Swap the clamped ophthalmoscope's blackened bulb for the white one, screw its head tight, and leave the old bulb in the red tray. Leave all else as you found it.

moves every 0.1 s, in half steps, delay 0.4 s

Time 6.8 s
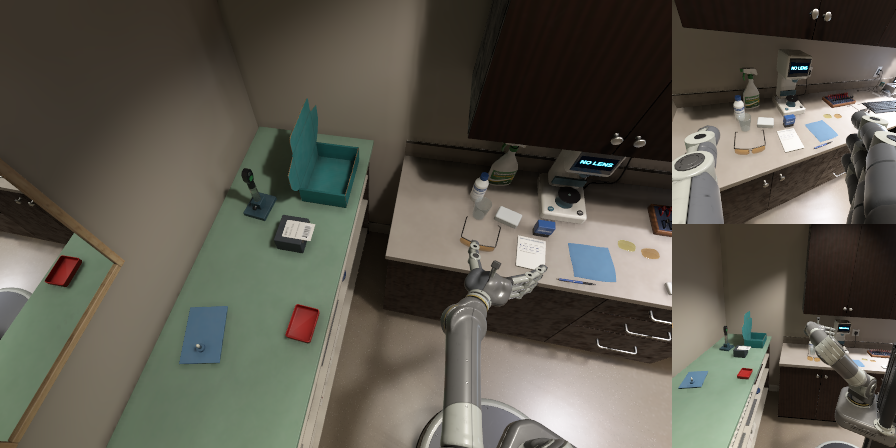C558 R601744368561532573578492438152t500408676i530590678m500590678r470590678e545716220

hold
R500498500
R500492500e500492500
R500484500e500482500
R500476500e500474500
R500468500e500468500
R500462500e500462500
R500456500e500458500
R500448500e503456500
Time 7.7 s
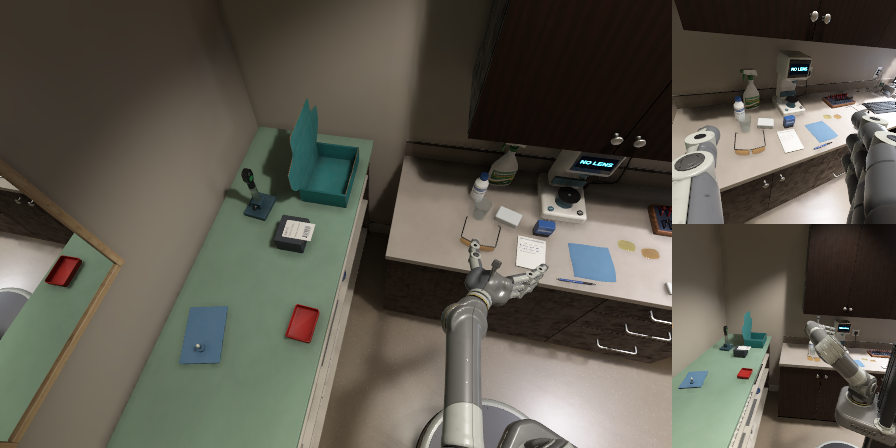C558 R601741368561532573578492438152t500408676i530590678m500590678r470590678e545712220

R500450500e503456500
R501456501e501458501
R501460501e500460500
R500462500e499462499
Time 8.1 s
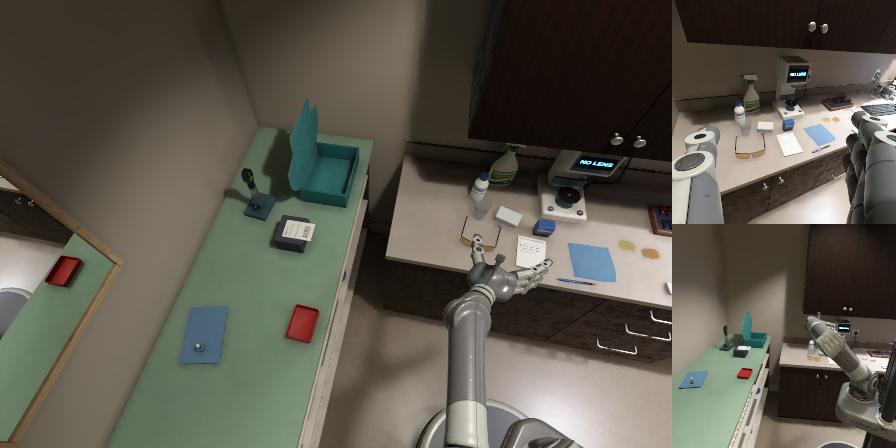C558 R601734368561532573578492438152t500408676i530590678m500590678r470590678e545706220

R500462500e499460499
R500460500e500460500
R500460500e500460500
R500462500e500460500
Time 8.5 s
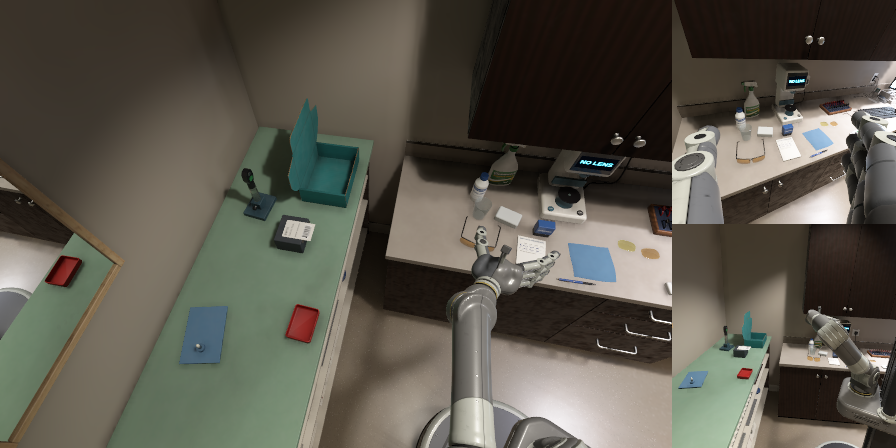C558 R601723368561532573578492438152t500408676i530590678m500590678r470590678e546696220

R500460500e500460500
R500460500e500462500
R500460500e500462500
R500462500e500462500
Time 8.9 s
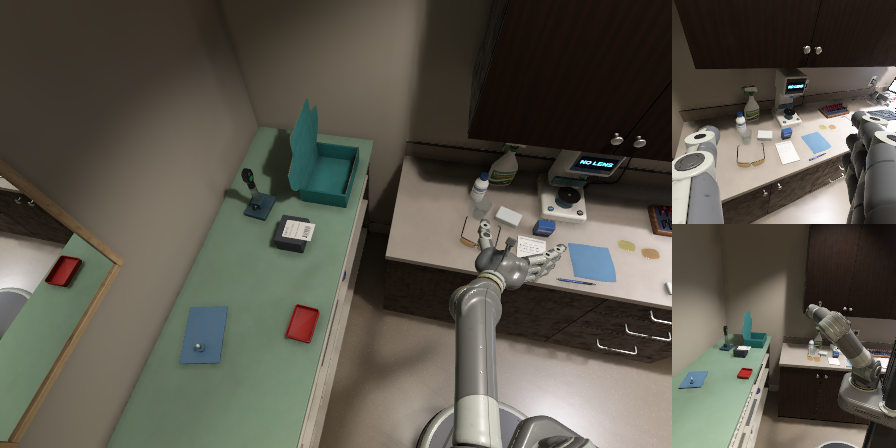C558 R601713368561532573578492438152t500408676i530590678m500590678r470590678e546685220

R501462501e500462500
R501462501e500462500
R500462500e499462499
R501462499e497462500
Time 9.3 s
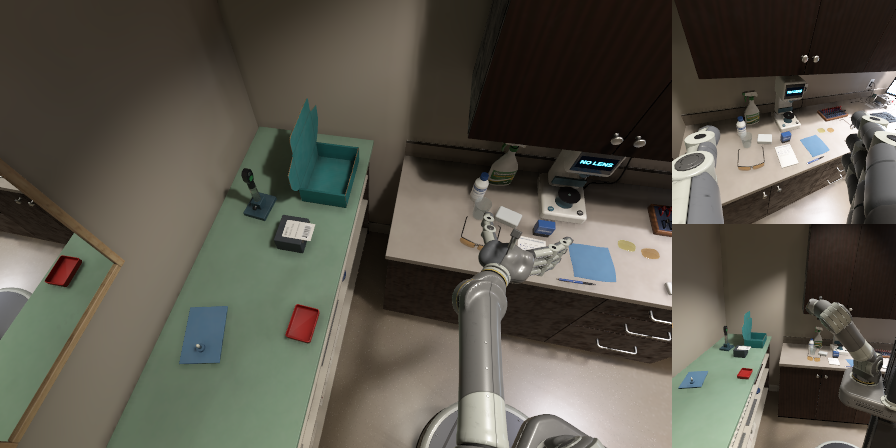C558 R600705368561532573578492438152t500408676i530590678m500590678r470590678e546676220

R500460500e499460499
R500458500e500458500
R500460500e500458500
R500460500e500460500
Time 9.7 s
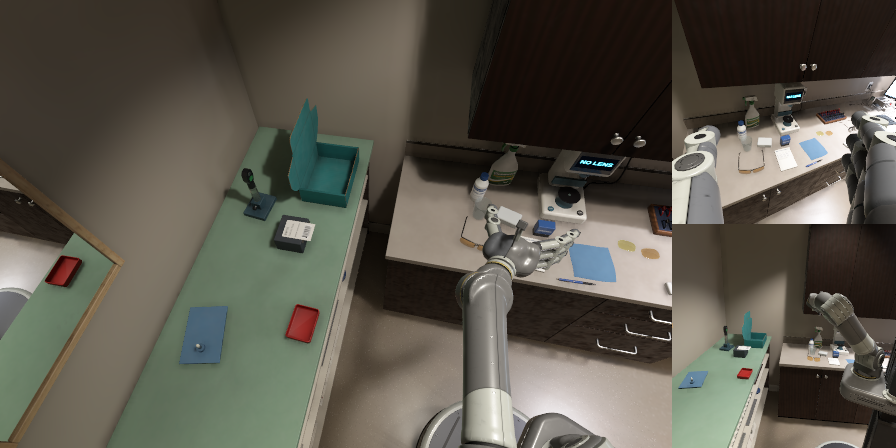C558 R601696368561532573578492438152t500408676i530590678m500590678r470590678e546668220

R500460500e500462500
R500462500e500462500
R500462500e500462500
R500460500e500462500
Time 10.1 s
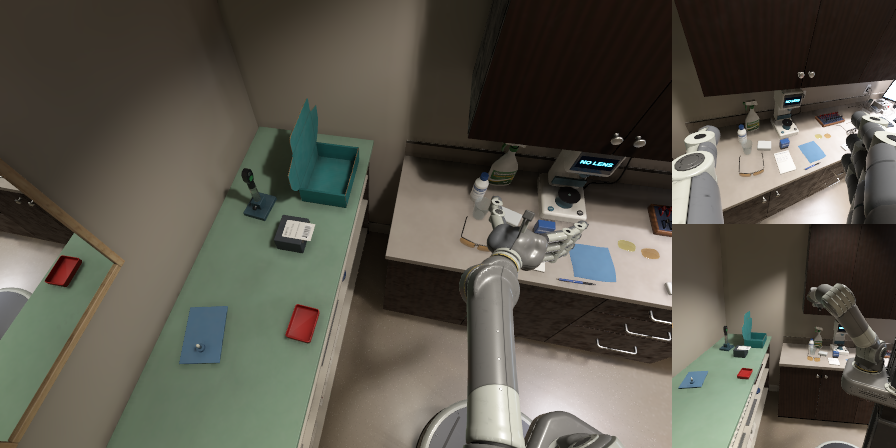C558 R601688368561532573578492438152t500408676i530590678m500590678r470590678e546661220

R500462500e499462501
R500460500e500460500
R501460501e500460500
R501466501e499462501
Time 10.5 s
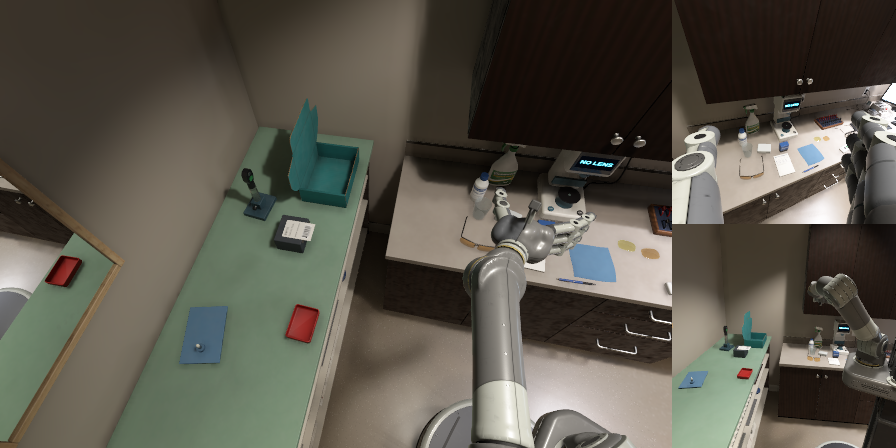C558 R601680368561532573578492438152t500408676i530590678m500590678r470590678e546652220

R500474500e496466501
R500480500e494474500
R500488500
hold
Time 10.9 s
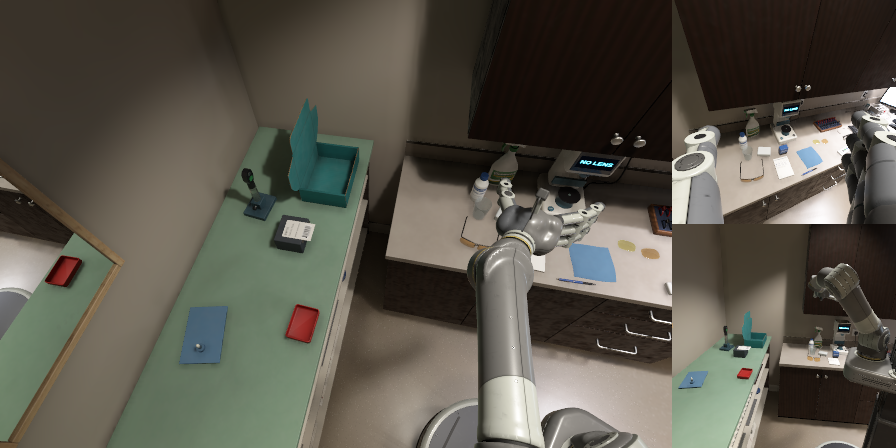C558 R601670368561532573578492438152t500408676i530590678m500590678r470590678e546642220

hold
hold
hold
B500500497
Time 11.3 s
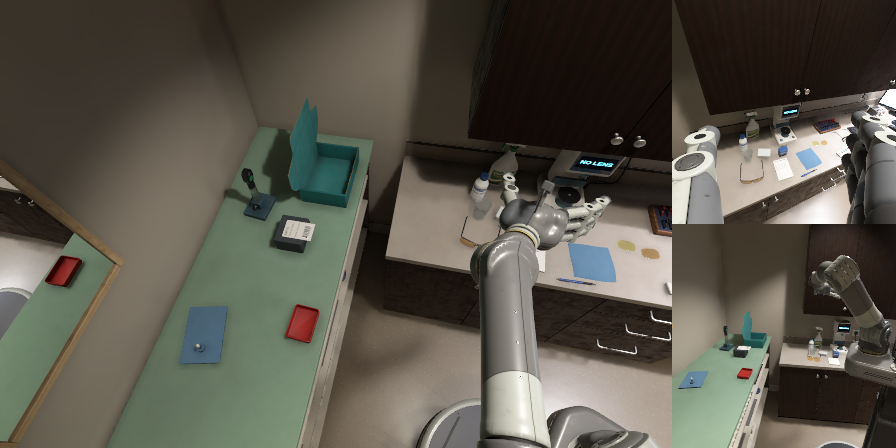C558 R601667368561532573578492438152t500408676i530590678m500590678r470590678e545638220

B500500486
B500500468
R504500501 B500500452
B500500441
B500500438
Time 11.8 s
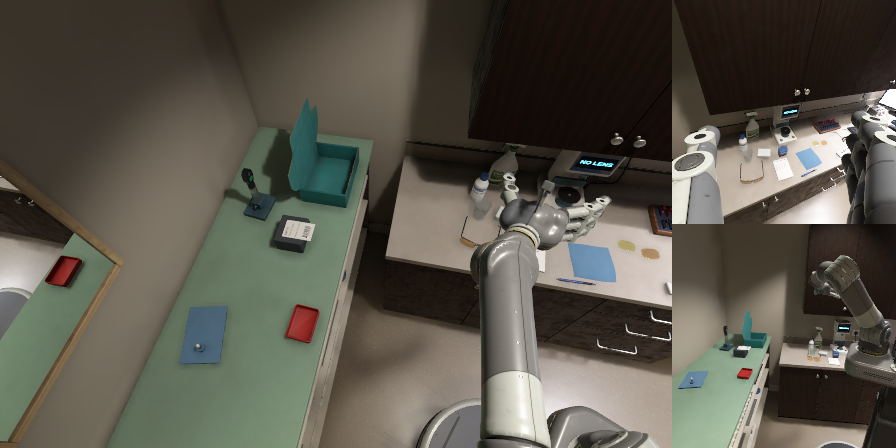C558 R601666368561532572578492438152t500408676i530590678m500590678r470590678e545638222

B500500441
B500500451
B500500465
B500500483
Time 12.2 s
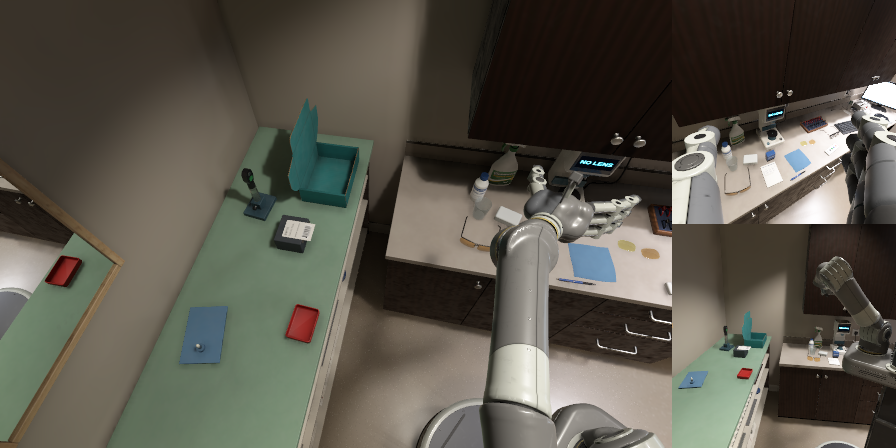C558 R619667371570532564569492428152t500408676i530590678m500590678r470590678e544638231

R498498499 B503500496
R496498500 B510500501
B518500501
B526500501
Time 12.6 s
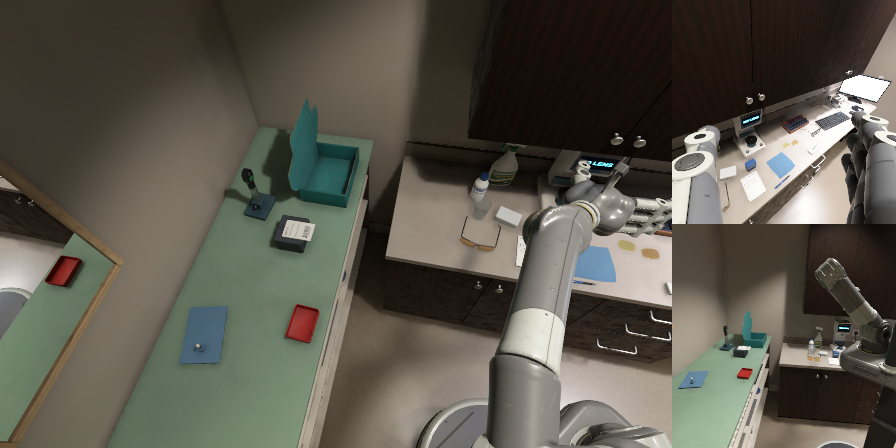C558 R640667370579532553558492419152t500408676i530590678m500590678r470590678e545638244

B533500500
R500500500 B540500500
B547500499
B552500499
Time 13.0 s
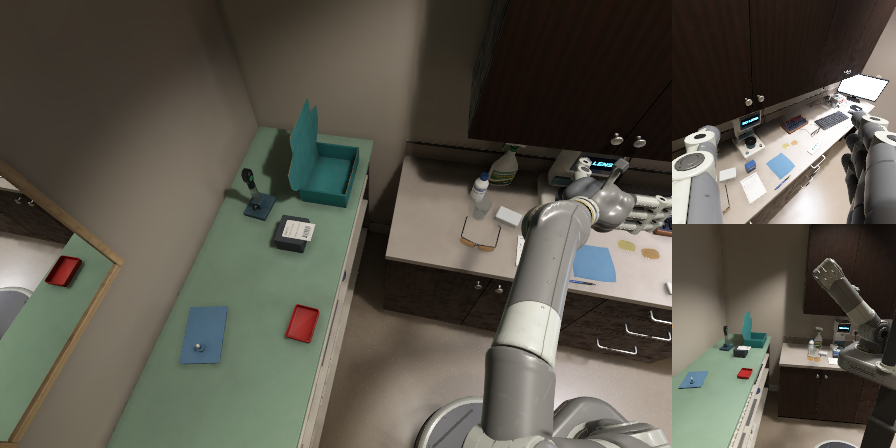C558 R637666374579532552557492418152t500408676i530590678m500590678r470590678e540638250

B557500499
B562500499
B566500499
B568500499
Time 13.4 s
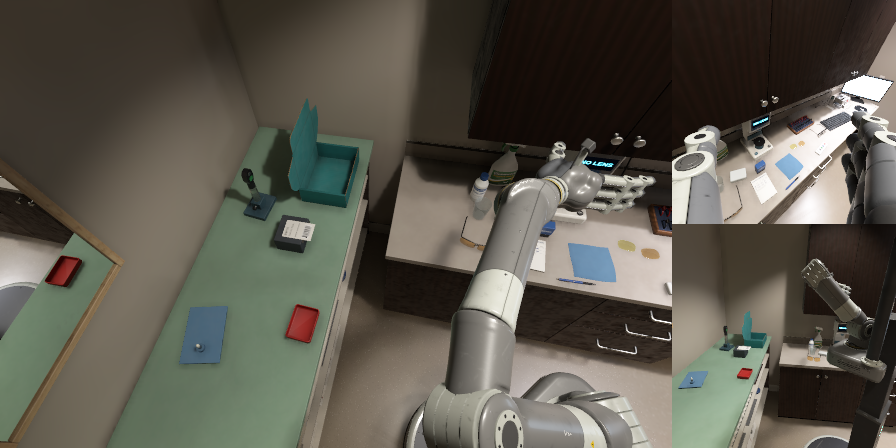C558 R628666387579532552557492418152t500408676i530590678m500590678r470590678e532638261

B570500499
B570500499
B570500499
B569500499
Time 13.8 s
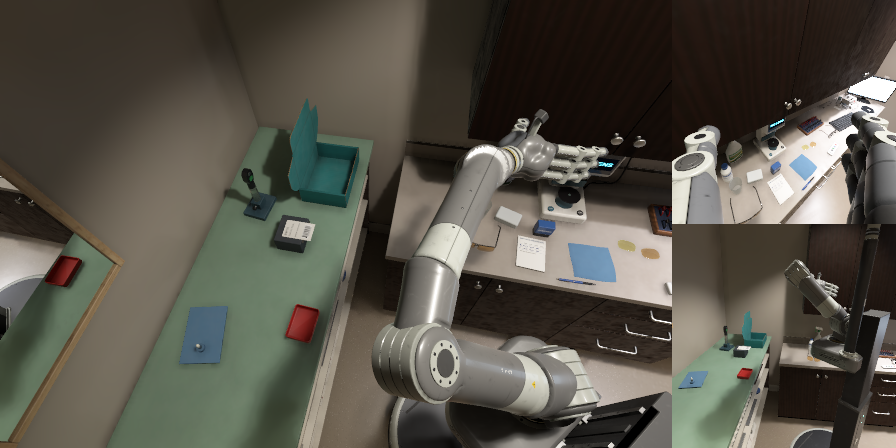C558 R610666412579532552557492418152t500408676i530590678m500590678r470590678e511638289

B567500499
B563500499
B559500499
B555500499
